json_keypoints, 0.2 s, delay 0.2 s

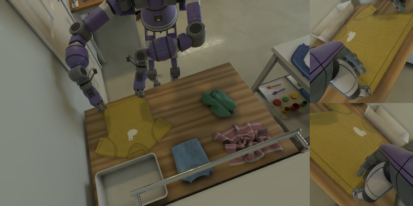R 627 -342 47, 0 0 -100, 85 53 0, 28, tips 15 25 124, 21 68 126, 4 68 125, -12 69 122. L 553 -121 47, 0 0 -100, -98 21 0, 27, tips 15 -26 125, 21 -68 125, 4 -68 125, -13 -69 122. Base. Camera 1108 54 872, -50 -10 -86, 0 99 -11
{"right": {"points": [626.6, -341.7, 166.7, 606.4, -354.4, 46.7, 647.0, -328.9, 46.7], "thumb": [14.8, 25.2, 124.4], "index": [21.3, 68.1, 125.5], "middle": [4.0, 68.2, 125.3], "ring": [-12.5, 68.8, 121.7]}, "left": {"points": [552.7, -121.0, 166.6, 529.7, -116.4, 46.5, 576.1, -126.3, 46.6], "thumb": [14.8, -25.7, 124.5], "index": [21.0, -68.0, 125.4], "middle": [3.9, -68.3, 125.2], "ring": [-12.6, -69.0, 121.9]}, "base": [0.0, 0.0, 0.000]}

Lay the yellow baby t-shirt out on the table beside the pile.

{"right": {"points": [627.7, -345.8, 147.3, 607.6, -358.4, 27.3, 648.2, -333.0, 27.4], "thumb": [14.9, 25.0, 124.4], "index": [21.3, 68.2, 125.5], "middle": [4.0, 68.3, 125.3], "ring": [-12.4, 68.8, 121.7]}, "left": {"points": [551.8, -122.0, 147.1, 528.8, -117.5, 27.1, 575.2, -127.4, 27.2], "thumb": [14.8, -24.9, 124.6], "index": [21.1, -67.9, 125.4], "middle": [3.9, -68.9, 125.2], "ring": [-12.7, -68.9, 122.0]}, "base": [0.1, 0.0, 0.000]}
